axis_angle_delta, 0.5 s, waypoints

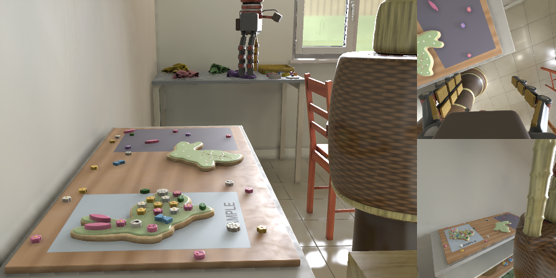R 469 -255 211, 0 -1 -100, 5 -100 1, 122. Base. Camera 118 1092 353, 33 -91 -25, -94 -34 -1

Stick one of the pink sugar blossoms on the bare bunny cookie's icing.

position: 3.3 6.0 -9.9; rotation: 0.02 0.02 1.00 7.2; gripper: 5.5
